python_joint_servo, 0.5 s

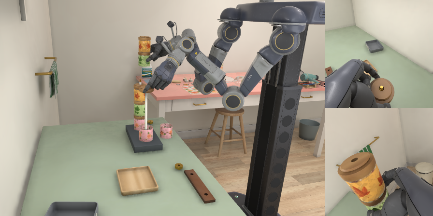R joints 15 24 -28 125 -25 -94 94, 522 -226 1131, 78 25 -58, 30 -95 0, 51, tips 16 13 125, 24 79 126, 7 79 125, -10 43 56, -22 42 51. L joints -38 37 7 92 -46 -93 94, 578 57 1058, 57 -24 -79, -38 -93 0, 36, tips 15 -12 124, 15 -80 125, 7 -45 63, -10 -43 56, -22 -42 51. Torso joints 643. Base. Camera 838 1118 1344, -28 -91 -32, -96 28 3
right.servo_j([0.265, 0.420, -0.484, 2.188, -0.434, -1.638, 1.639])
right.gripper.move(0.051)
right.move_thumb(0.016, 0.013, 0.125)
right.move_index(0.024, 0.079, 0.126)
right.move_middle(0.007, 0.079, 0.125)
right.move_ring(-0.010, 0.043, 0.056)
right.move_little(-0.022, 0.042, 0.051)
left.servo_j([-0.658, 0.638, 0.131, 1.614, -0.805, -1.630, 1.632])
left.gripper.move(0.036)
left.move_thumb(0.015, -0.012, 0.124)
left.move_index(0.015, -0.080, 0.125)
left.move_middle(0.007, -0.045, 0.063)
left.move_ring(-0.010, -0.043, 0.056)
left.move_little(-0.022, -0.042, 0.051)
torso.move(0.643)
base.move(0.000, 0.000, 0.000)

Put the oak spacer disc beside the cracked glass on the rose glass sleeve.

right.servo_j([0.264, 0.421, -0.484, 2.188, -0.434, -1.639, 1.639])
right.gripper.move(0.036)
right.move_thumb(0.017, 0.048, 0.115)
right.move_index(0.022, 0.063, 0.123)
right.move_middle(0.006, 0.061, 0.120)
right.move_ring(-0.011, 0.043, 0.055)
right.move_little(-0.021, 0.042, 0.051)
left.servo_j([-0.664, 0.464, 0.138, 1.523, -0.791, -1.443, 1.819])
left.gripper.move(0.021)
left.move_thumb(0.016, -0.029, 0.122)
left.move_index(0.016, -0.064, 0.123)
left.move_little(-0.021, -0.042, 0.051)
